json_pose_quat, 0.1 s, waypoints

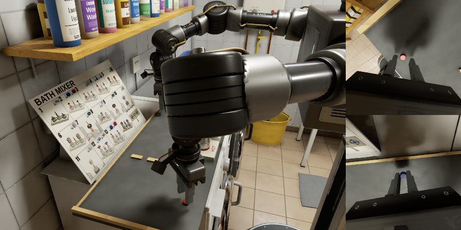R 638 -136 907, 1 0 -100, 13 -99 0, 17. L 404 336 899, 0 0 -100, 70 -71 0, 32. Base. Camera 274 831 1407, 27 -84 -47, -95 -31 -1
{"right": {"position": [0.638, -0.136, 0.907], "rotation": [0.002, 0.998, 0.063, 0.003], "gripper": 0.017}, "left": {"position": [0.404, 0.336, 0.899], "rotation": [0.001, -0.926, -0.379, -0.001], "gripper": 0.032}, "base": [0.000, 0.000, 0.000]}

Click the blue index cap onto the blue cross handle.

{"right": {"position": [0.571, -0.115, 0.931], "rotation": [-0.002, 0.964, 0.267, 0.001], "gripper": 0.008}, "left": {"position": [0.403, 0.335, 0.900], "rotation": [-0.002, -0.926, -0.379, 0.002]}, "base": [0.001, 0.000, 0.000]}
